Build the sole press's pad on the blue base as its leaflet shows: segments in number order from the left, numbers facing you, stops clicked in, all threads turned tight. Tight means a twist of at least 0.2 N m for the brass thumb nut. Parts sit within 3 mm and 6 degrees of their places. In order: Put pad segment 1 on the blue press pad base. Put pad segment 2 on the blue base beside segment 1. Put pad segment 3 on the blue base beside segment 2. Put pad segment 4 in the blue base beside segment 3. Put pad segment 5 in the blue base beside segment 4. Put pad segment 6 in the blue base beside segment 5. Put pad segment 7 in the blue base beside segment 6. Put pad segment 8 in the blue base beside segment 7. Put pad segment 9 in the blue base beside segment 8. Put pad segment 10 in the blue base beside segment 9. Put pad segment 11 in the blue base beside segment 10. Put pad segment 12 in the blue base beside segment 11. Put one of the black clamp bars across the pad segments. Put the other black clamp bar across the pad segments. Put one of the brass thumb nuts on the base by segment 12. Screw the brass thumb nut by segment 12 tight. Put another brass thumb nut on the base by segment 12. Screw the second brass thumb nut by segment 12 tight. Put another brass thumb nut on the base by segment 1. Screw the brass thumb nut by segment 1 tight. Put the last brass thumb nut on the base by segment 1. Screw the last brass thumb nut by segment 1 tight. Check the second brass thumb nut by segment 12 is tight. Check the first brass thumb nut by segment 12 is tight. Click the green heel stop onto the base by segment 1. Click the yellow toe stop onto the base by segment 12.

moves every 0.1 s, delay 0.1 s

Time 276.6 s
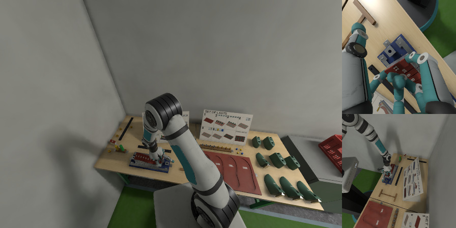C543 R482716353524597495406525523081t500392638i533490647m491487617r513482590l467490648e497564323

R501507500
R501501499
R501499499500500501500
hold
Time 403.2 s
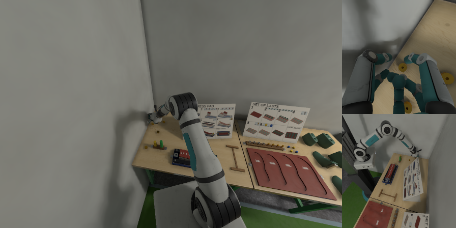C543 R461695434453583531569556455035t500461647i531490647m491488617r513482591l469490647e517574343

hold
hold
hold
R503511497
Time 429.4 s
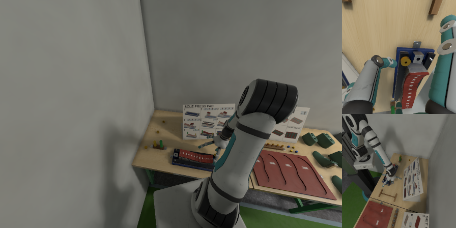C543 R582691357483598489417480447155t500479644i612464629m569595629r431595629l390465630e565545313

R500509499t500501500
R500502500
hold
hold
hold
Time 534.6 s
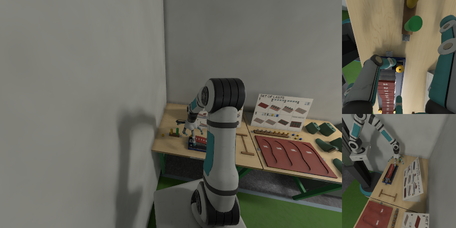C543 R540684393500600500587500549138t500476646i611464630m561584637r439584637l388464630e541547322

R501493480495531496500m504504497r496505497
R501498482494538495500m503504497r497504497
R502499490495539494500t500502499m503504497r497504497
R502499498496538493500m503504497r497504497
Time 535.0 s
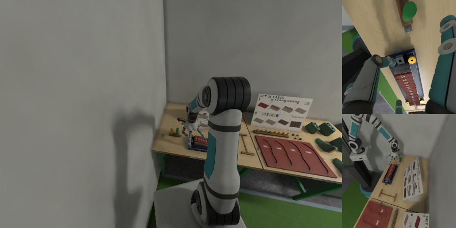C543 R540680385504600493600496506150t500475646i611464630m566590632r434591632l388464630e541544318

R502500507497540492500t500503498
R502502512497541491500
R501505514497541490500
R501509514498540489500t500501499
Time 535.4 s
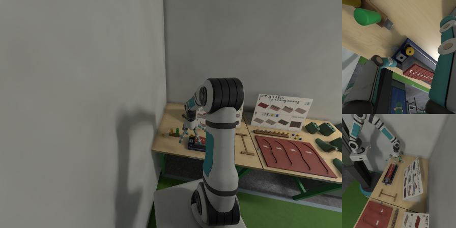C543 R541680387509598484584484449155t500478645i611464630m569595629r431595629l388464630e540548324

R501518512499532490500
R501525509500522493500
R501525505500512496500
R501519502
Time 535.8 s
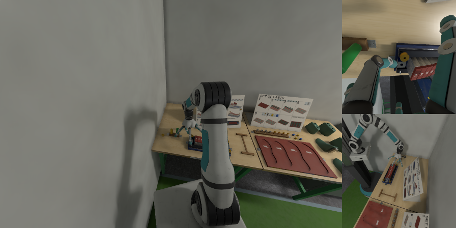C543 R541688392513596476547473416155t500479644i611464630m569595629r431595629l388464630e538557334

R500510499
R500503499
hold
hold
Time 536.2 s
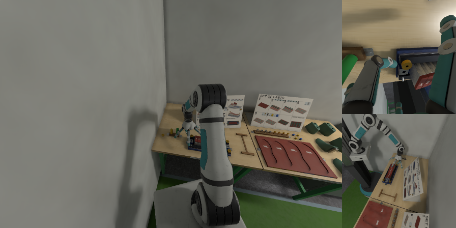C543 R541694393513596475544472415155t500479644i611464630m569595629r431595629l388464630e538560337

hold
R512498494
R522497491
R522498495
R519499500t500506497
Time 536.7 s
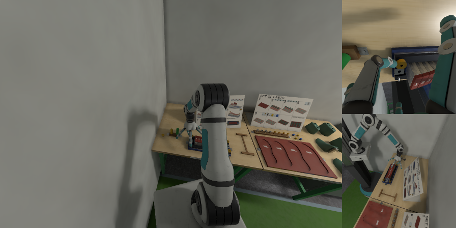C543 R546693391513596476544472415157t500476645i611464630m569595629r431595629l388464630e540559336

R520501500t500514494
R517501499t500519492
R502500509t500521490
R486499518t500515491
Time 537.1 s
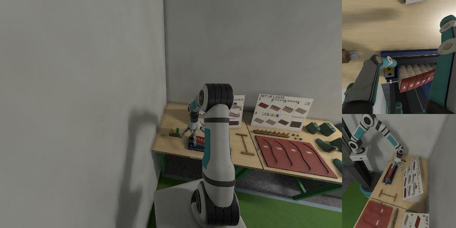C543 R553693392513596476544472415153t500481643i611464630m569595629r431595629l388464630e544559336

R472500506t500498500
R470500487t500489506
R491499481t500487508
R515498486t500491506
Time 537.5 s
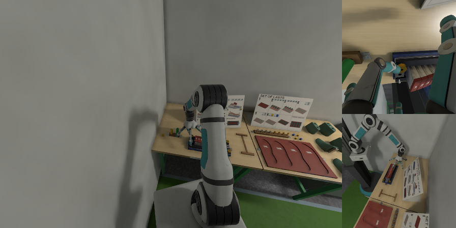C543 R543693394513596475544472415148t500489639i611464630m569595629r431595629l388464630e539561337

R522499495t500494503
R521501501t500500499
R521502500t500509495
R518501499t500514494
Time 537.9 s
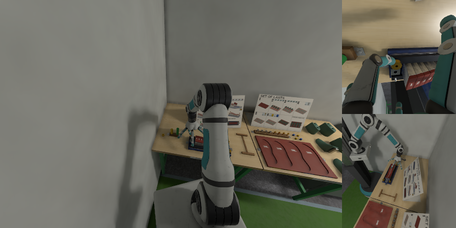C543 R549693392513596476545473415158t500472647i611464630m569595629r431595629l388464630e542559336

R503500509t500517492
R486499518t500516492
R472500506t500502498
R470500487t500493504
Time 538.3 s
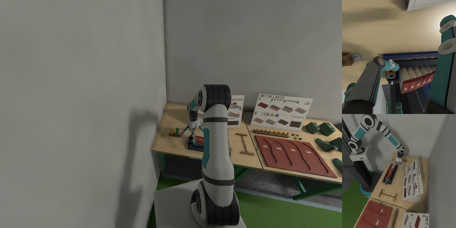C543 R550693396513596475544472415148t500489639i611464630m569595629r431595629l388464630e542562339

R491499481t500490506
R515498486t500492505
R523499495t500495503
R521501501t500501499
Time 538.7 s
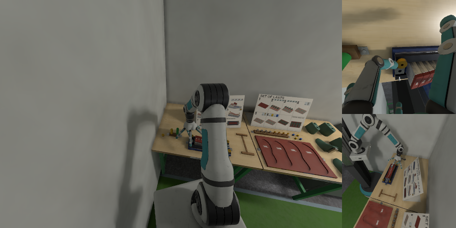C543 R545693391513596476544473415155t500479644i611464630m569595629r431595629l388464630e540559336

R521502500t500510495
R518501499t500514494
R503500509t500517492
R487499518t500515492
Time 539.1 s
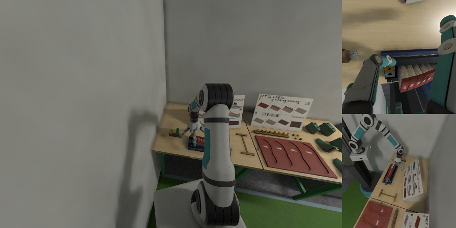C543 R553693392513596476544473415155t500478644i611464630m569595629r431595629l388464630e543559336

R473500506t500503498
R470500487t500494503
R491499481t500490506
R515498487t500492505
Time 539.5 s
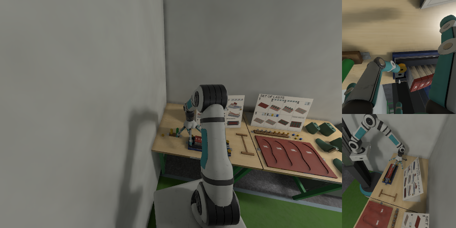C543 R543694394513596475544472415149t500488639i611464629m569595629r431595629l388464630e539561337

R522499496t500495503
R521501501t500500499
R521502500t500509495
R518501499t500513494
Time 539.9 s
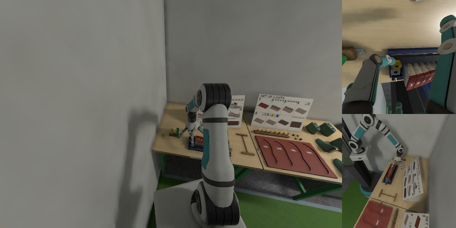C543 R549693392513596476545473415158t500472646i611464629m569595629r431595629l388464630e542559336

R503500509t500517492
R486499518t500515492
R473500506t500502499
R471500487t500493504
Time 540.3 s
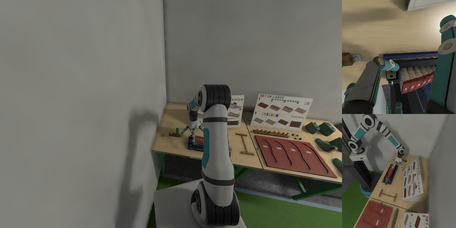C543 R550693396513596475544472415148t500489638i611464629m569595629r431595629l388464630e542562339

R491499481t500490506
R514498486t500492505
R522499495
R521501501t500501500
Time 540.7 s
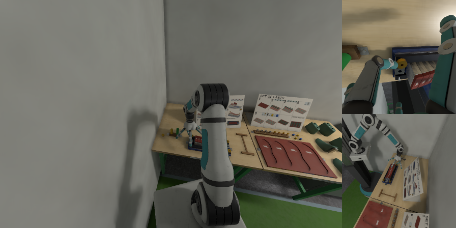C543 R545693391513596476544473415155t500479644i611464629m569595629r431595629l388464630e540559336

R521502500t500509495
R518501499t500513494
R503500509t500516493
R487499518t500514492
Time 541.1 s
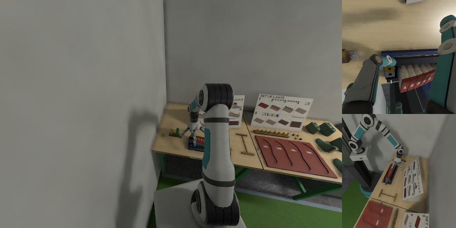C543 R553693392513596476544473415155t500478644i611464629m569595629r431595629l388464630e543559336

R473500506t500503498
R470500487t500494503
R491499481t500491505
R515499486t500492505
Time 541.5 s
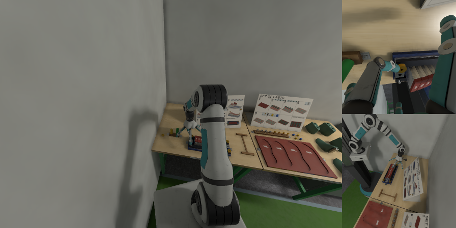C543 R543694394513596475544472415149t500487639i611464629m569595629r431595629l388464630e539561337

R522499495
R521500501t500501500
R521502500t500510495
R518501499t500514494
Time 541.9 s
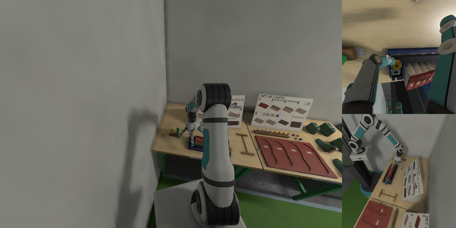C543 R549693392513596476545473415158t500472647i611464629m569595629r431595629l388464630e542559336

R503500509t500517492
R487499518t500514492
R474500506t500502498
R470500488t500493503
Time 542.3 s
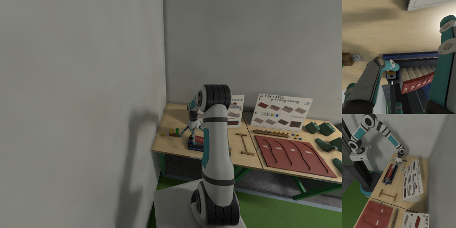C543 R550693396513596475544472415148t500489639i611464629m569595629r431595629l388464630e542562339

R480499486t500490506
Rt500492505
hold
R501500500t500497502
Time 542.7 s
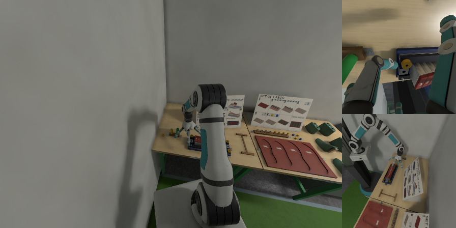C543 R542693393513596476544472415153t500481643i611464629m569595629r431595629l388464630e538560337

Rt500499501
hold
R500499499
Rt500501499
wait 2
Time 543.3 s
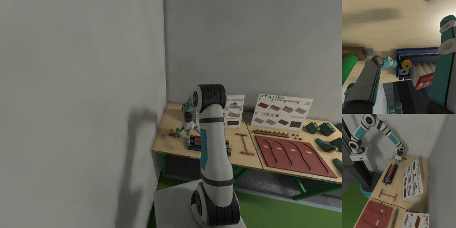C543 R541694393513596475544472415154t500479644i611464629m569595629r431595629l388464630e538560337

R511499494
R521499491
R522499495
R519500501t500503498
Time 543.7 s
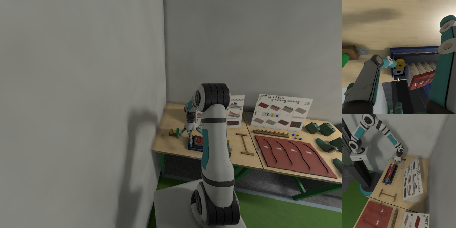C543 R546693391513596476544473415157t500475645i611464629m569595629r431595629l388464630e540559336

R520501500t500510495
R518501499t500514493
R503500508t500517492
R486500518t500515492
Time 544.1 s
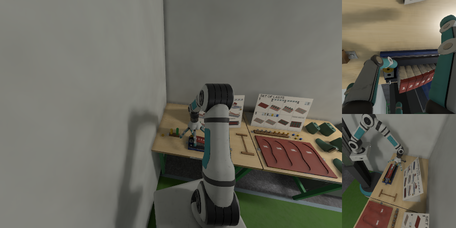C543 R553694393513596475544472415152t500483641i611464629m569595629r431595629l388464630e543560337

R472500506t500501499
R470500487t500492504
R491499481t500489506
R514499486t500492505
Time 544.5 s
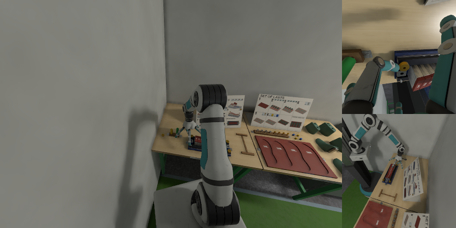C543 R543694393513596475544472415150t500485640i611464629m569595629r431595629l388464630e539561338

R522499495t500495503
R520500501t500500501
R521501500t500510495
R518501499t500516493
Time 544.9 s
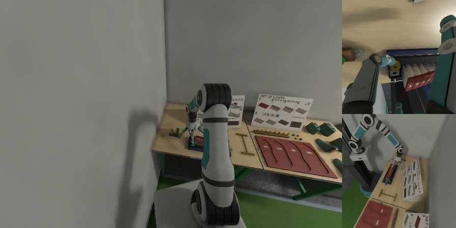C543 R550693392513596476544473415158t500472647i611464629m569595629r431595629l388464630e542559336

R503501509t500519492
R486500518t500516491
R473499506t500503497
R471499487t500493503
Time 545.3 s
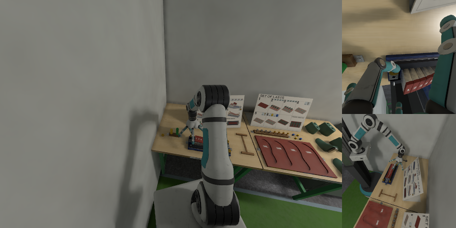C543 R548694397513596475544472415146t500492637i611464629m569595629r431595629l388464630e542562339

R491499481t500489506
R514499486t500490506
R522500496t500494504
R521501501t500499501
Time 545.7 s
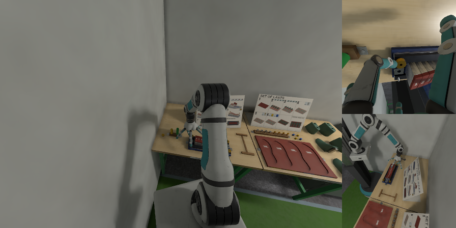C543 R546693391513596476544473415156t500477644i611464629m569595629r431595629l388464630e540559336

R521501500t500508496
R518501499t500513494
R503500509t500516493
R487500518t500515492
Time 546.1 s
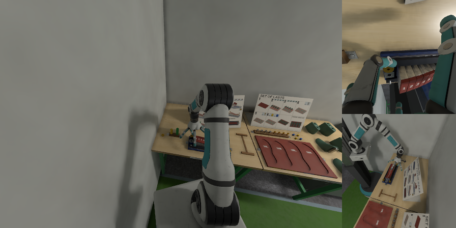C543 R552694393513596476544472415153t500481643i611464629m569595629r431595629l388464630e543560337

R473500506t500504497
R470500487t500494503
R491498481t500490505
R515499486t500492505
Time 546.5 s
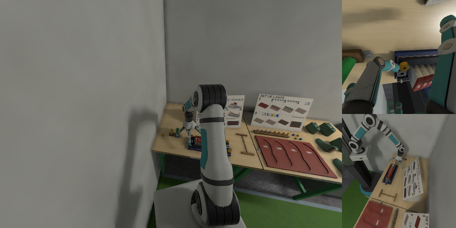C543 R542694393513596475544472415150t500486640i611464629m569595629r431595629l388464630e539561338

R522499495t500495503
R520500501t500501500
R521502500t500510495
R518502499t500514493
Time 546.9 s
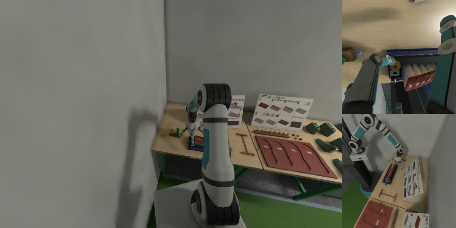C543 R550693392513596476544473415158t500473646i611464629m569595629r431595629l388464630e542559336

R503500509t500517492
R487499518t500515492
R473500506t500504497
R470500487t500494503
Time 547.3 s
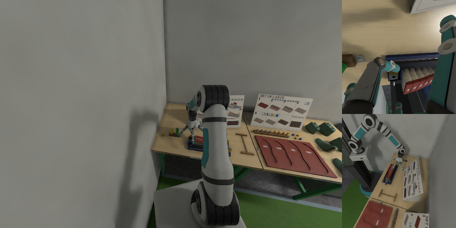C543 R548694397513596475544472415147t500491637i611464629m569595629r431595629l388464630e542562339

R491498481t500489506
R515499486t500491506
R522500495t500494504
R520501501t500500501
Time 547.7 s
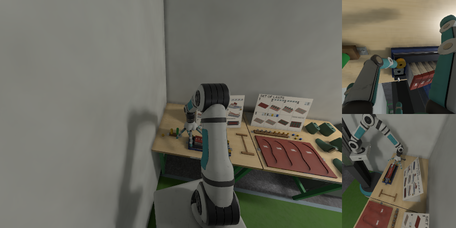C543 R546693391513596476544473415156t500476645i611464629m569595629r431595629l388464630e540559337

R521501500t500509495
R518501499t500513494
R503500509t500516493
R487500518t500515492
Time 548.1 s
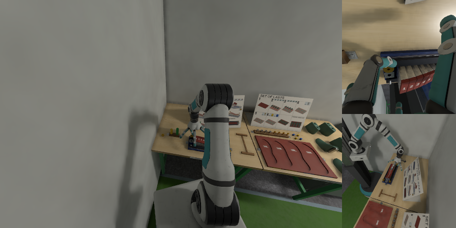C543 R552694393513596476544472415153t500481643i611464629m569595629r431595629l388464630e543560337

R473500506t500504497
R470500487t500495502
R491498481t500490505
R515499486t500491505
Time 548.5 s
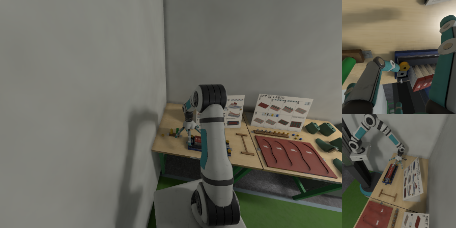C543 R542694393513596475544472415150t500486640i611464629m569595629r431595629l388464630e539561338

R522499496
R520500501
R521502500t500509496
R518501499t500516493
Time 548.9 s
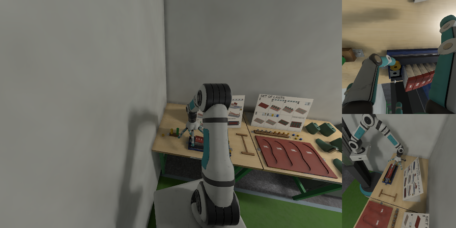C543 R550693392513596476544473415158t500473646i611464629m569595629r431595629l388464630e542559336

R503500509t500519491
R487500518t500516491
R474500506t500502498
R469499488t500492504
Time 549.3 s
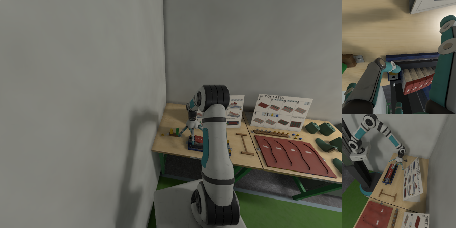C543 R548694397513596475544472415146t500492636i611464629m569595629r431595629l388464630e542562339

R480497486t500488507
R494498494t500490506
Rt500494504
hold
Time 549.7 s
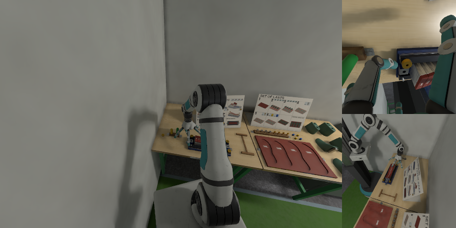C543 R541694393513596476544472415154t500481643i611464629m569595629r431595629l388464630e538560337

hold
hold
R511500494
R522500490t500501499
R522500495
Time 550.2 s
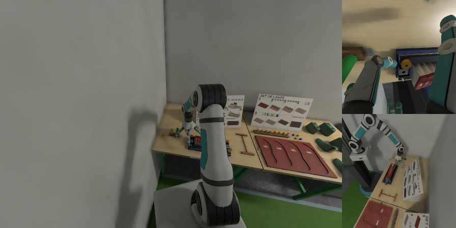C543 R543694392513596475544472415155t500479645i611464629m569595629r431595629l388464630e539560337

R518500501t500504497
R520501500t500510495
R518501499t500514494
R503501508t500516492
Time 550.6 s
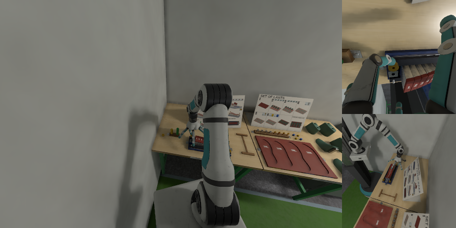C543 R551694392513596476544473415158t500474645i611464629m569595629r431595629l388464630e543559336

R486500518t500514492
R472499506t500501499
R470500487t500493504
R491499481t500490506
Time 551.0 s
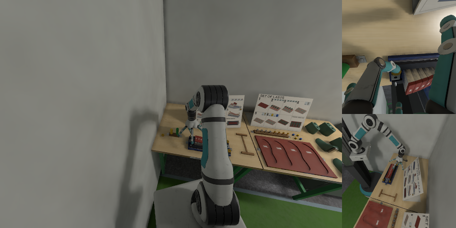C543 R546694396513596475544472415147t500491637i611464629m569595629r431595629l388464630e540562339

R514499486t500492505
R522499496
R520500501
R521501500t500509495
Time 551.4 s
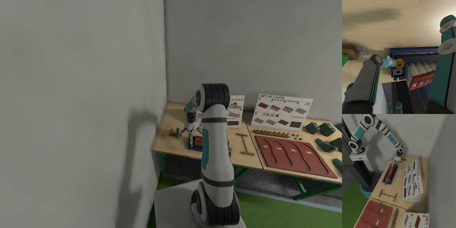C543 R547694392513596476544473415158t500474646i611464629m569595629r431595629l388464630e541559337

R518501499t500513494
R503501509t500516493
R486500518t500514492
R473499506t500502498
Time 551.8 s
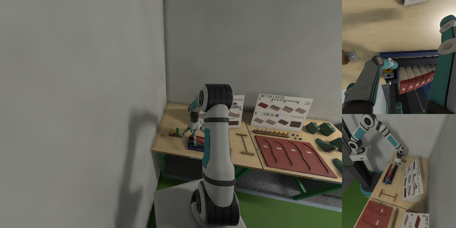C543 R552694394513596475544472415151t500484641i611464629m569595629r431595629l388464630e543561338

R470500486t500494503
R491499481t500491506
R515499486t500492505
R522499496
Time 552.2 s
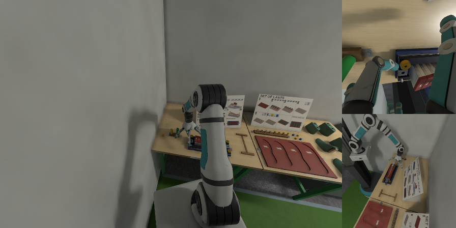C543 R543694392514596475544472415152t500484642i611464629m569595629r431595629l388464630e539560337

R520500501
R521501500t500509495
R518501499t500512494
R503501509t500515493
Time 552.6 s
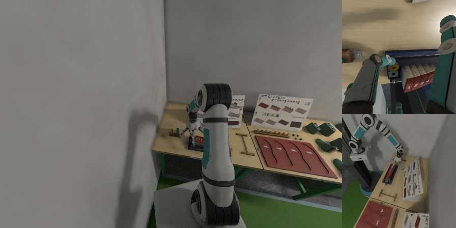C543 R551694392513596476544473415158t500473646i611464629m569595629r431595629l388464630e543559336

R487500518t500514492
R473499506t500505497
R470499487t500495503
R491499481t500491506
